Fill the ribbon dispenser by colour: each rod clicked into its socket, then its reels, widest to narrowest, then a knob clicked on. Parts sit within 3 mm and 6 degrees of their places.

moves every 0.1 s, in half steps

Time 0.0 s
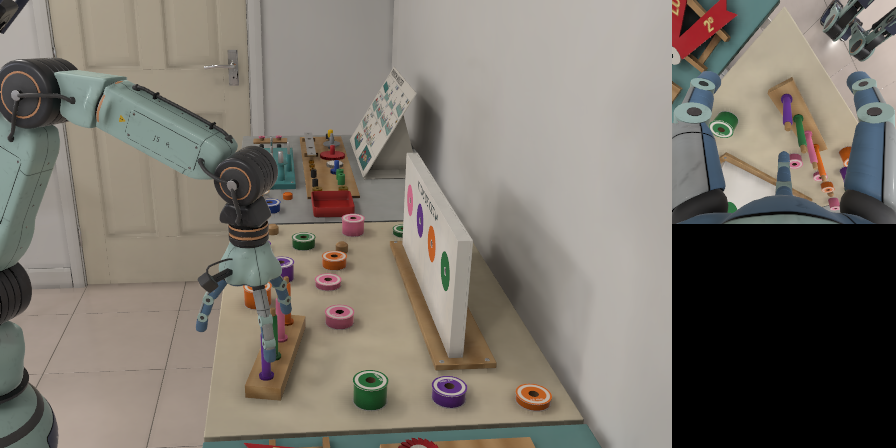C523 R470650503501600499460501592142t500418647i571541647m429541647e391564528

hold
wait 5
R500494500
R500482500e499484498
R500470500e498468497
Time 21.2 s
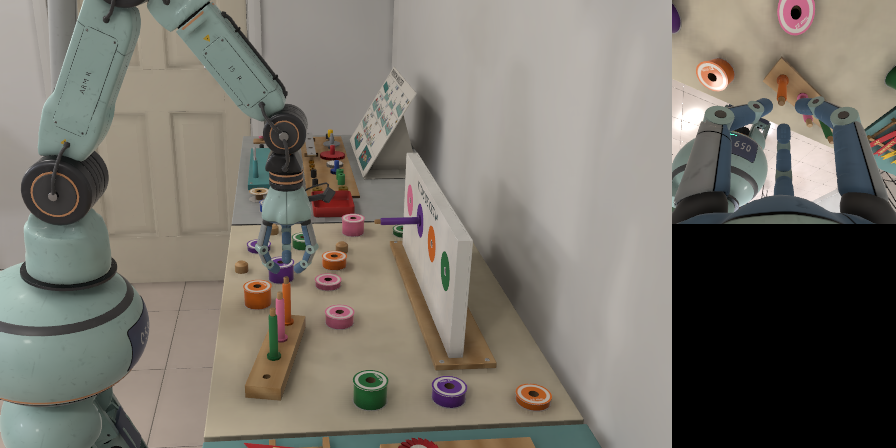C523 R481647554500600500507500400031t500476646i520512647m480511647e421522554

R500518504
R500538507
R499564506
R498580501
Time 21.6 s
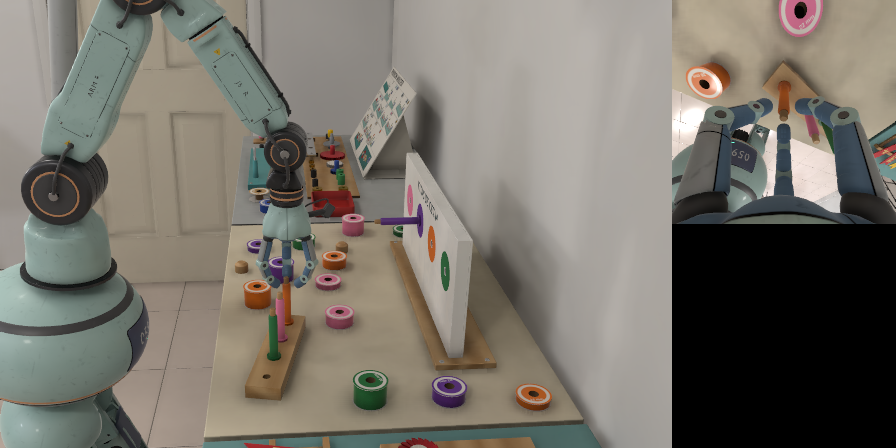C523 R481657555499600500507500400031t500476646i520512647m480511647e427525554

R500580500
R500566500499500498500
R499548498
R499530498
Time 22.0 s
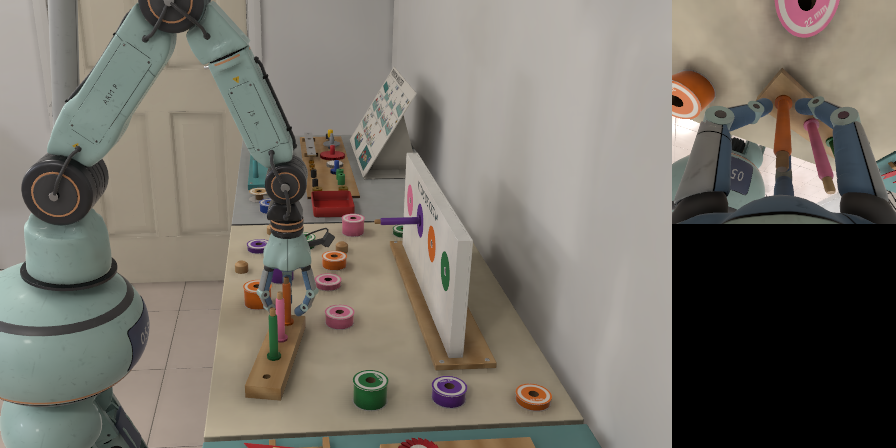C523 R481670555500600500507500400031t500476646i520512647m480511647e439531555

R500514500
hold
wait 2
Rt500504500i496497500m505498500
hold
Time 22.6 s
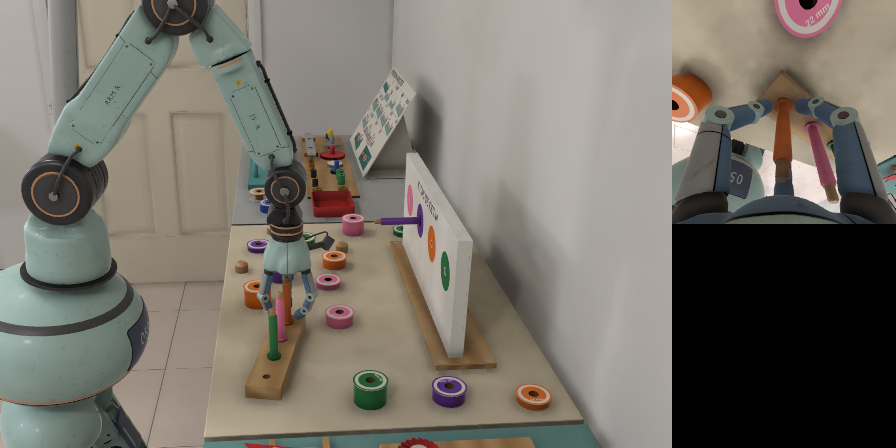C523 R481671555500600500507500400029t500477646i519511647m481511647e440532555

Rt500504500i495497500m505497500
Rt500504500i495497500m505497500
Rt500504500i495497500m505497500
Rt500504501i495497500m505497500
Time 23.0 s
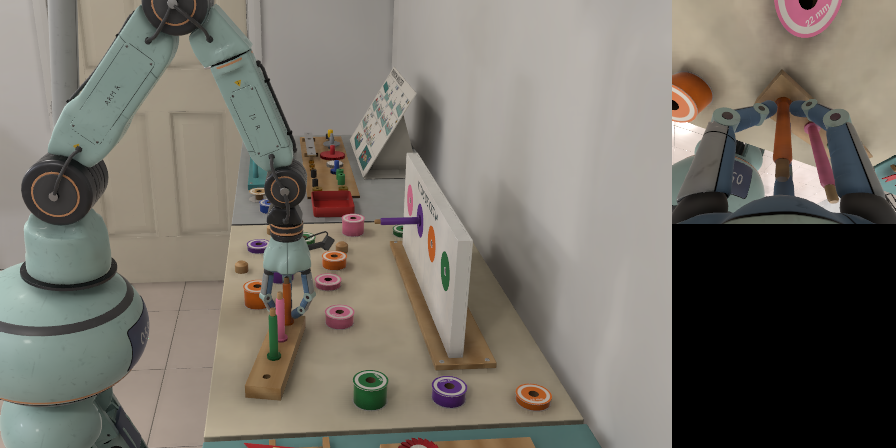C523 R481671555500600500507500400016t500483646i513508647m487508647e440532555

Rt500504501i495497500m505497500
Rt500503500i499500499m501500499
Rt500505497i493496496m508496496
Rt500509494i487492491m514492491
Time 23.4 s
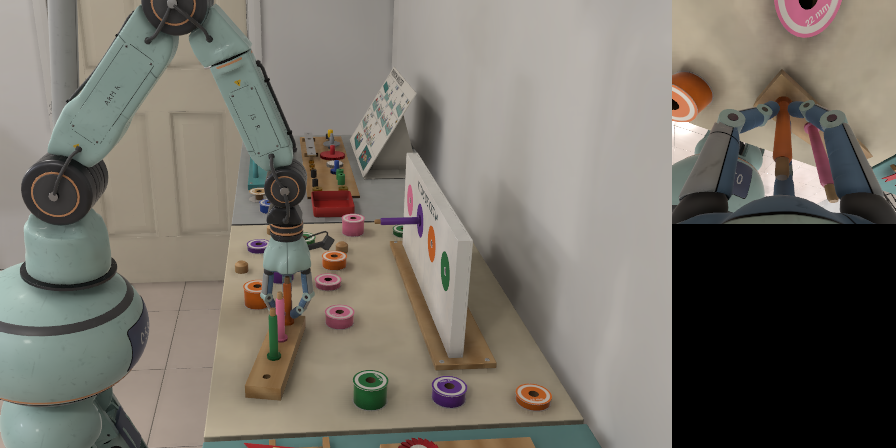C523 R481671555500600500507500400012t500485647i512507647m488507647e440532555

Rt500512493i482490489m518489489
Ri483491490m517490489
hold
hold
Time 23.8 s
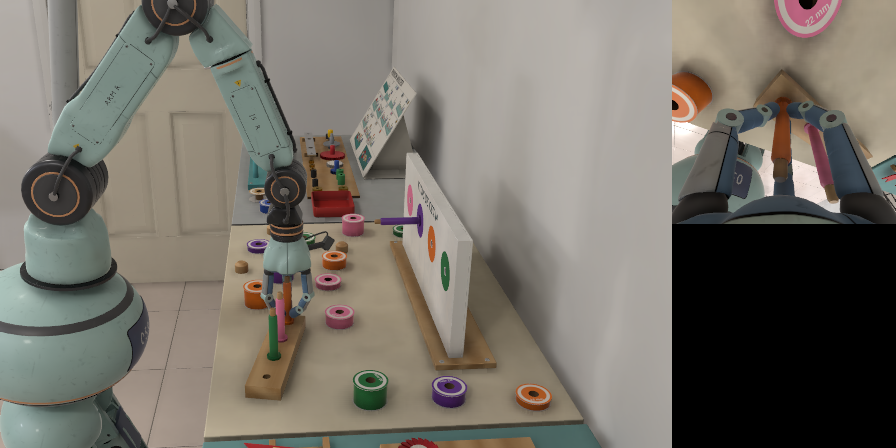C523 R481671555500600500507500400010t500486646i510506646m489506646e440532555

R500482500
R501464502
R506460506501502494500
R516466514503506486500
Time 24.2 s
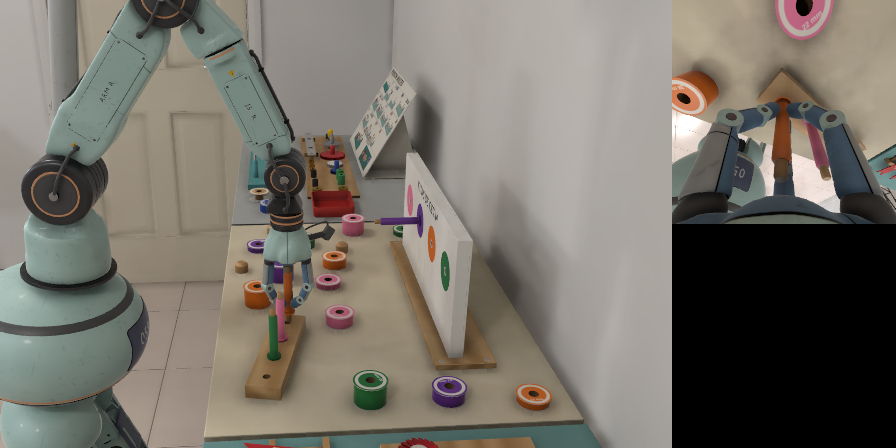C523 R482665556502600500507500400010t500486646i510506646m489506646e435529555

R534478528505516471500
R554488539507522452500
R563492538507518441500
R569490529506510435500
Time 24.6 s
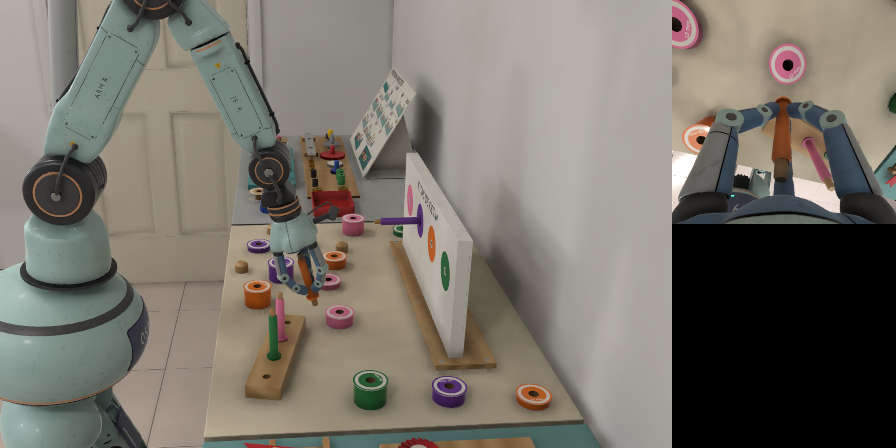C523 R493661563533594503495505400010t500486646i510506646m489506646e431526557

R572486523502500432500
R572484520496492431500
R575482521492486432500
R577480524490484433500
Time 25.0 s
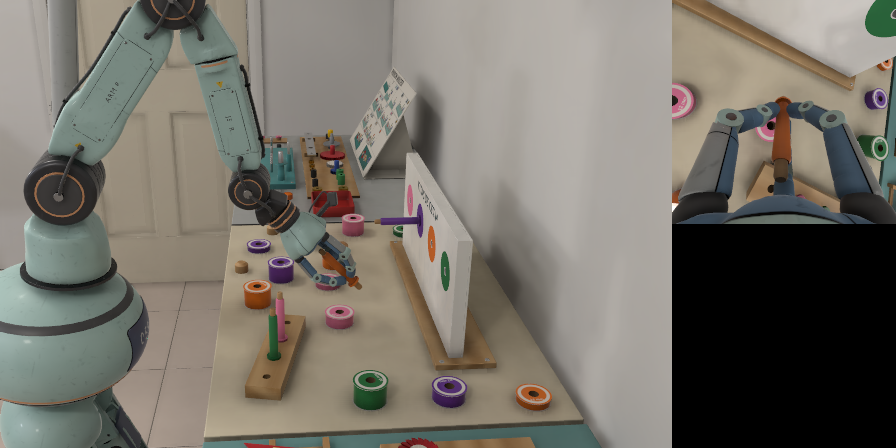C523 R510657568574567505502505400010t500486646i510506646m489506646e439532560

R577478527492486432500
R572476527495490429500
R561474525499496432500
R547474522503502438500
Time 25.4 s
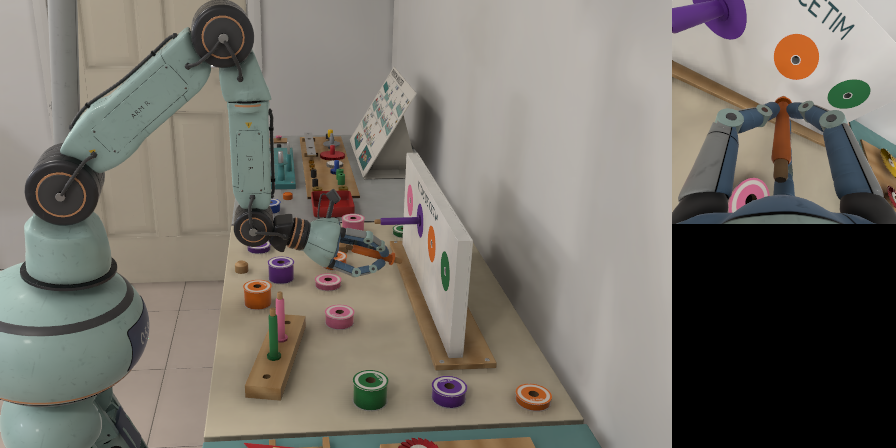C523 R526650574597524509510498401010t500486646i510506646m489506646e457549565

R537478514506504453500
R533486510505502471500
R529494505502502484500t500510495i487492493m514491492
R523498502t500508496i490494494m511493493
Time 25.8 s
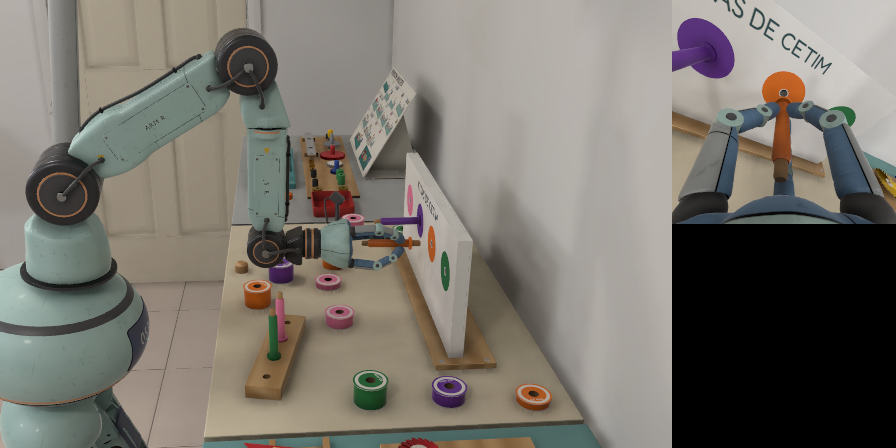C523 R533646576600501508508500400010t500486646i510506646m489506646e464559569

R513500501
Ri489494494
hold
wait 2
R503502498
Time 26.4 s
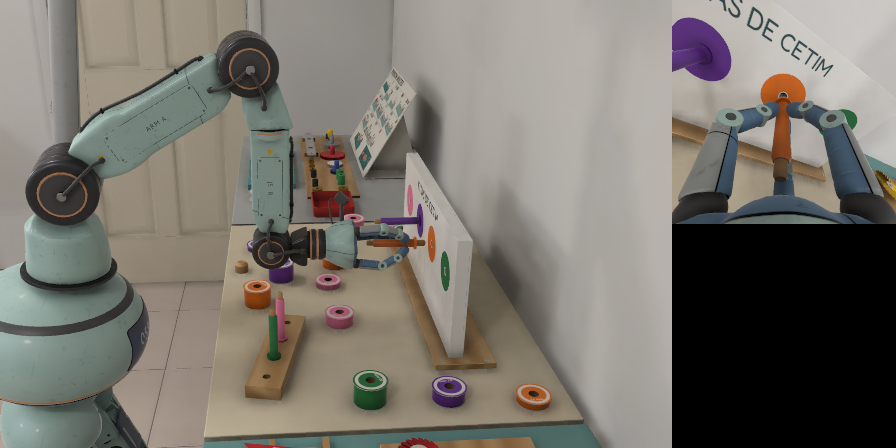C523 R535646577600500507507500400010t500485646i511506646m489506646e464560569

R506504498
R509504499
R512502500
R513500501
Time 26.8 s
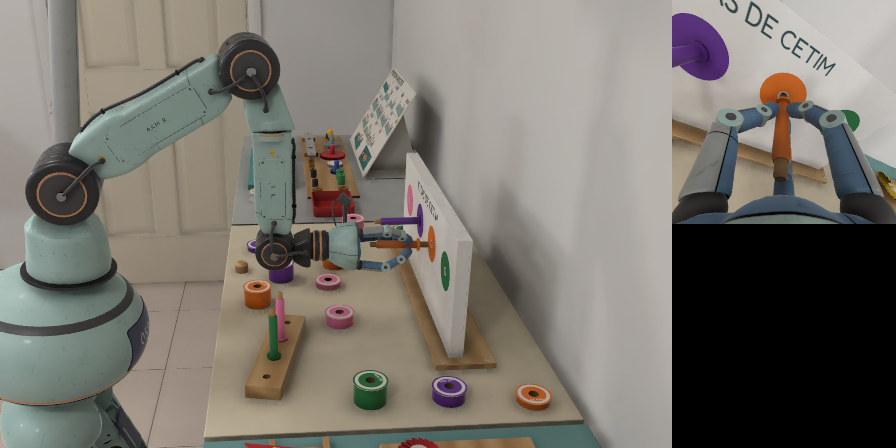C523 R537647576600500507507500400010t500485646i511506646m489506646e465560568

R514500500
R519502500
R523500502
R521500503
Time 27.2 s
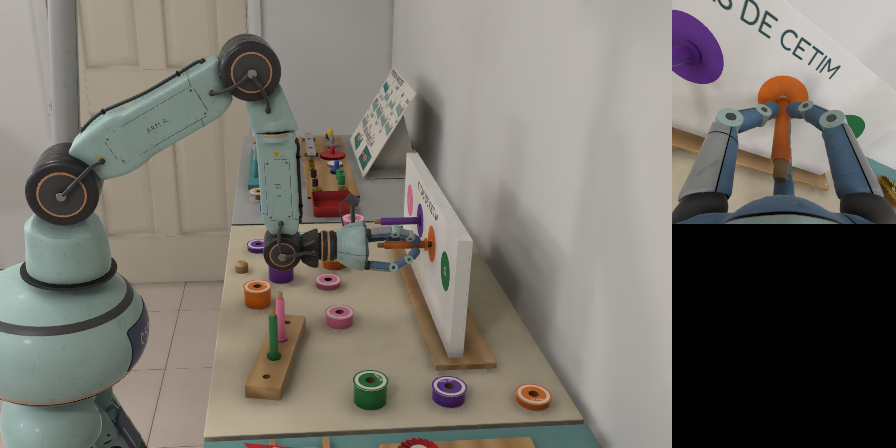C523 R541647577600500507507500400010t500485646i511506646m489506646e465561568

R517500501
R516500499
R520500501t500509496
R525500503t500511495i487493493m514492492
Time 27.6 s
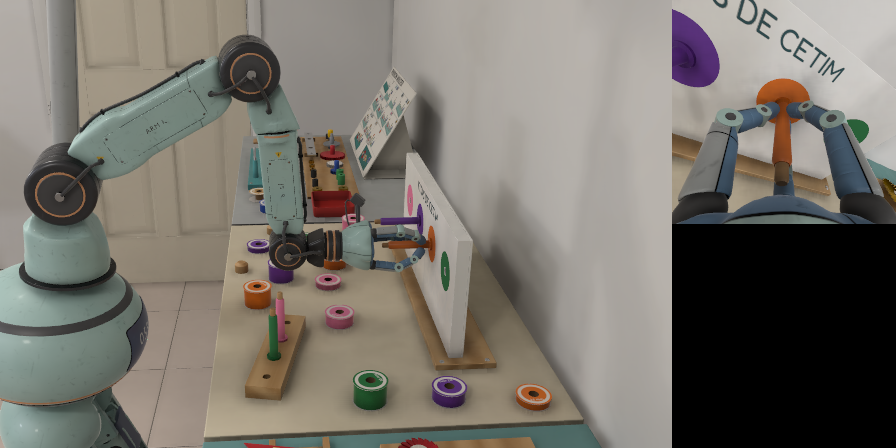C523 R543647577600500507507500400010t500486646i510506646m489506646e466562568

R527500502t500512494i486491491m515490491
R525500503i486490491
R524500501m513489492
R523500502i485490491m515490491
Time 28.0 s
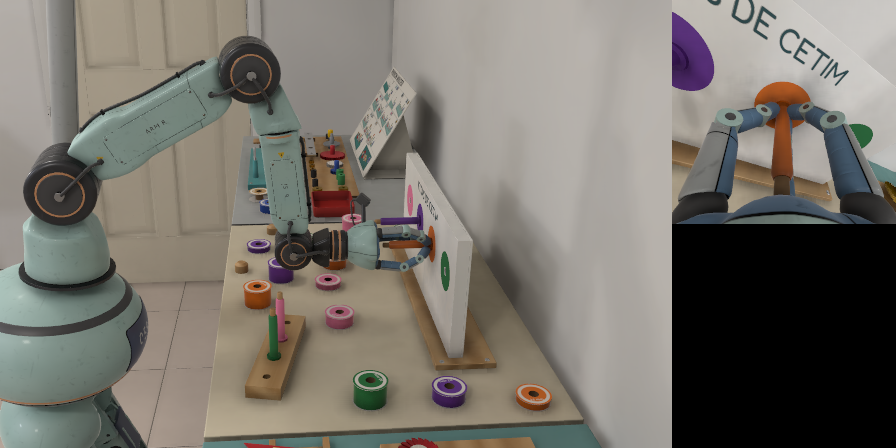C523 R546647577600500507507500400009t500486646i509507645m491507645e466562568

hold
hold
R518500503
R514500503
R506500501
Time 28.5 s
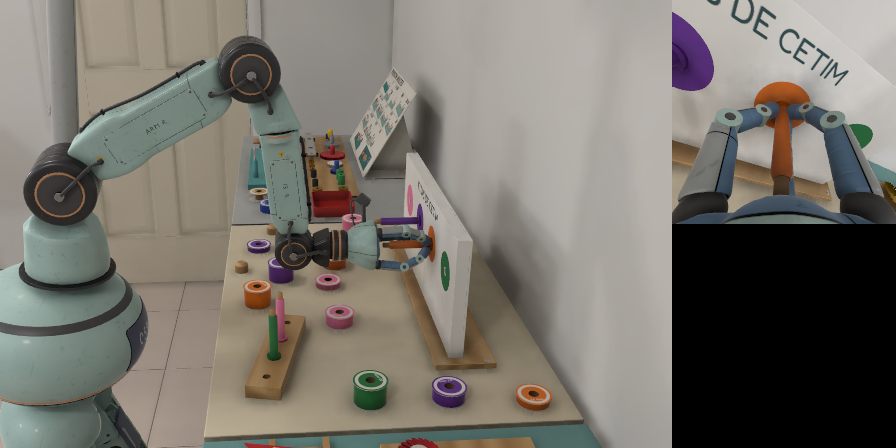C523 R546646577600500507507500400009t500485646i509507645m491507645e466562568

R498500501
R496500500
R496500500
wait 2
Rt500506498i492495496m508495496
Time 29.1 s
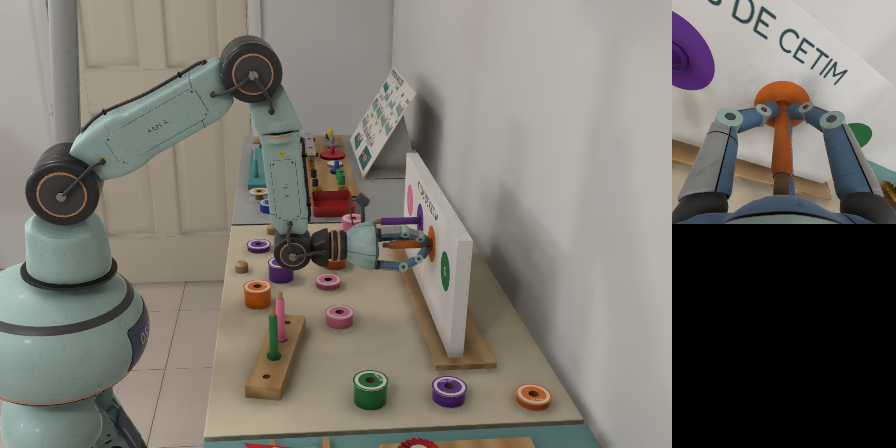C523 R545647577600500507507500400009t500485646i509507646m491507646e466562568

R494500502t500501500i499500500m501500500
R477500501t500498500i502501500m498501500
R454500499t500496499i503502499m497502499
R429498496t500491499i509504499m491504499
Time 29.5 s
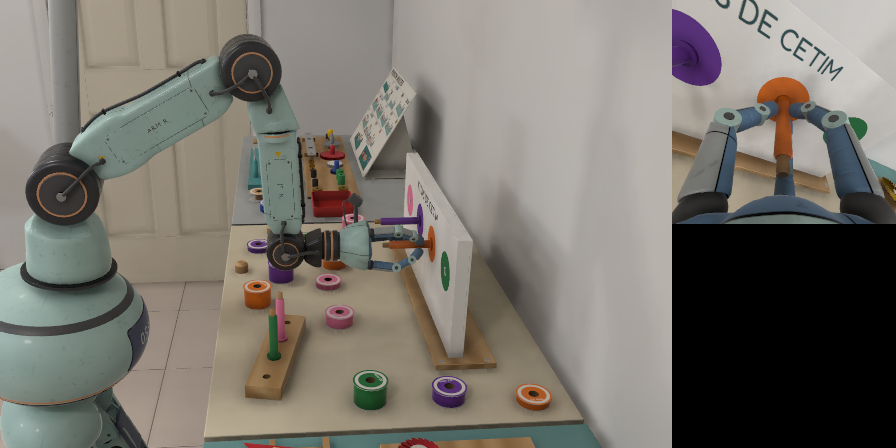C523 R540647577600500507507500400015t500483646i512509646m489509646e465561568

R416498495t500494500i510504500m490504500
R420498494502500503500i507502501m493502501
R434498493504500509500
R443498485507506526500
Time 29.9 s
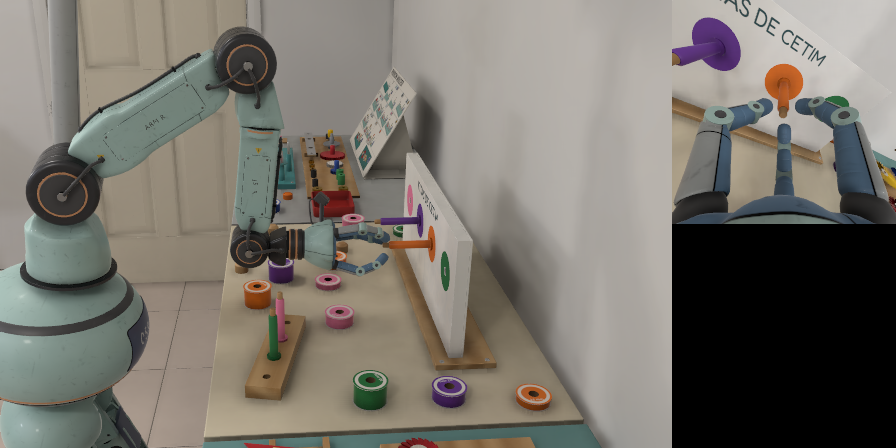C523 R523646575600504508508501400031t500477646i520512647m480512646e463557569

R445502474514510544500
R455506463519516552500
R469512456521520558500
R480514454522522560500
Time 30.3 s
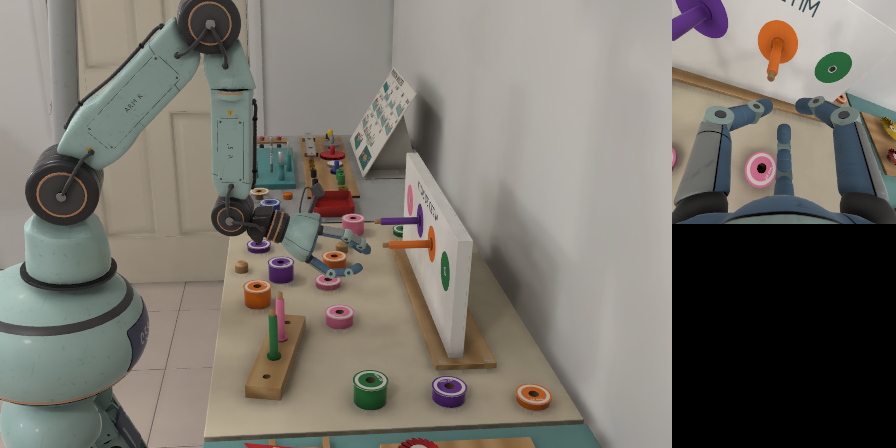C523 R514649567592539500494514401031t500477646i520512647m480512647e447539564

R482510454520520561500
R479500456515514564500
R473488458512508566500
R459474458507498567500
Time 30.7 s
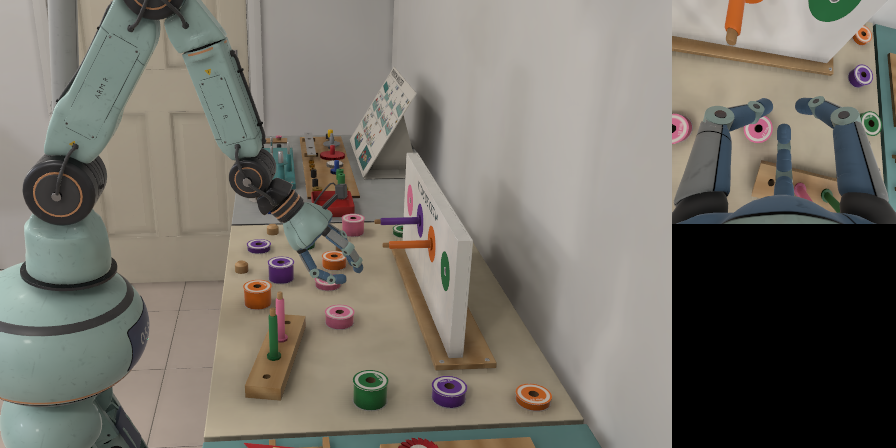C523 R509650557565576497475518405031t500477646i520512647m480512647e429525556

R446468456502486565500
R432466453495474563500
R420468449493466559500
R417476456492464550500
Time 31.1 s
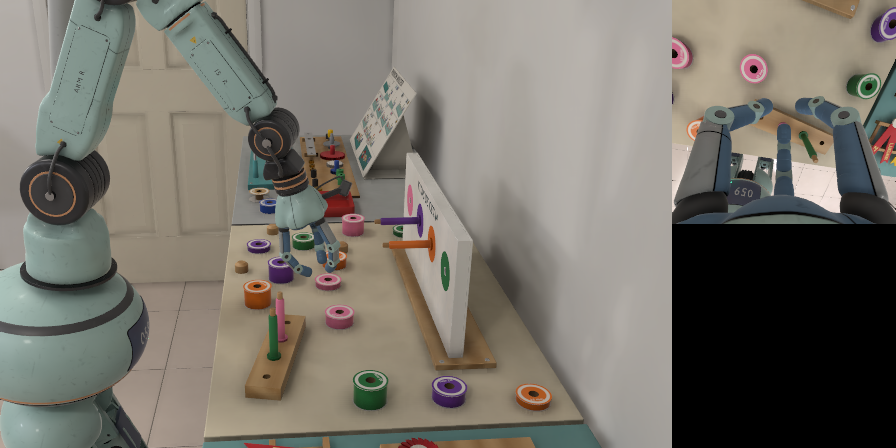C523 R493643547525597502486505401031t500477646i520512647m480512647e418521552

R421490463492464543500
R439508475494472532500
R463520486497480521500
R482526495
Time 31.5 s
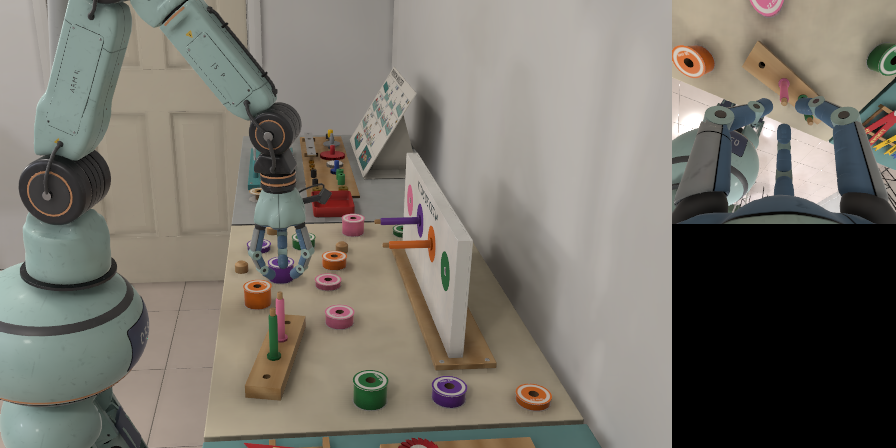C523 R479644541502600500506500400031t500477646i520512647m480512647e417520551

R494524499
hold
hold
hold
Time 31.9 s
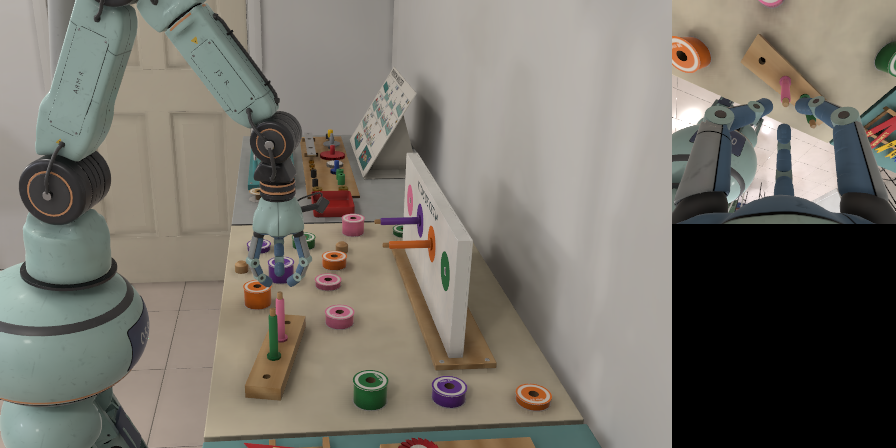C523 R479647541501600500507500400031t500477646i520512647m480512647e419521550

R500502500
hold
hold
hold
R501516497
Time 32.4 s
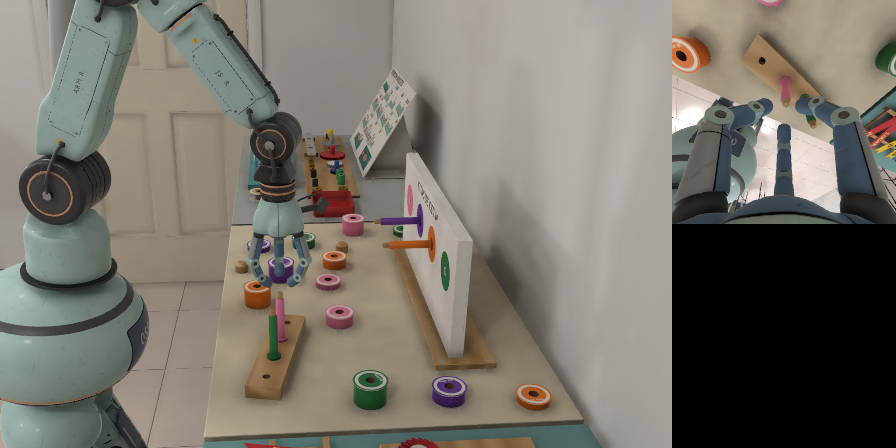C523 R479647541500600500507500400031t500477646i520512647m480512647e420521550

R502536496
R503562498
R502582499
R500580500
